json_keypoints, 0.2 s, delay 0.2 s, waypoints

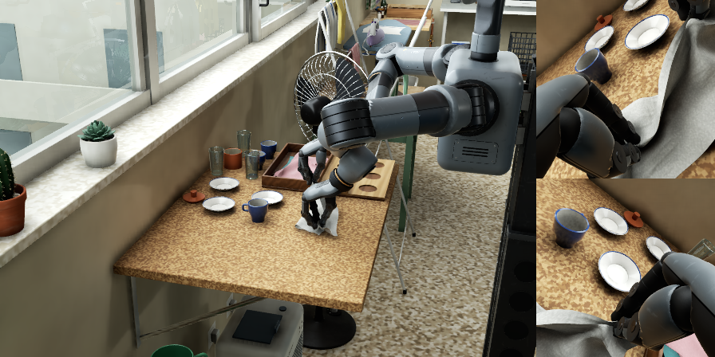R 468 -40 78, -1 7 -100, 100 6 -1, 0, tips 16 41 124, 24 52 125, 6 52 125, -13 48 121. L 415 102 25, 1 -6 -100, -100 5 -1, 0, tips 17 -36 123, 24 -51 125, 6 -51 123, -13 -48 121. Base. Camera 91 1618 794, 27 -88 -39, -96 -29 0
{"right": {"points": [469.8, -48.8, 198.0, 458.5, -40.7, 78.3, 478.5, -39.5, 78.2], "thumb": [15.5, 41.0, 123.8], "index": [23.9, 52.0, 125.4], "middle": [5.6, 52.0, 124.7], "ring": [-12.6, 47.6, 121.0]}, "left": {"points": [414.1, 109.0, 145.1, 405.3, 102.9, 25.2, 425.3, 101.9, 25.4], "thumb": [16.9, -36.2, 122.7], "index": [23.8, -50.7, 125.0], "middle": [5.6, -51.2, 123.2], "ring": [-12.6, -47.7, 120.9]}, "base": [0.0, 0.0, 0.000]}

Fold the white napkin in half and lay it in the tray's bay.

{"right": {"points": [469.3, -47.9, 198.1, 458.3, -40.8, 78.4, 478.2, -39.4, 78.4], "thumb": [21.9, 75.3, 106.1], "index": [22.0, 31.3, 115.6], "middle": [5.6, 42.1, 119.8], "ring": [-12.7, 48.3, 120.9]}, "left": {"points": [415.4, 108.6, 145.1, 405.6, 102.7, 25.2, 425.6, 101.5, 25.3], "thumb": [17.9, -38.2, 121.7], "index": [24.8, -55.7, 125.0], "middle": [5.6, -62.2, 124.2], "ring": [-13.6, -63.7, 121.9]}}
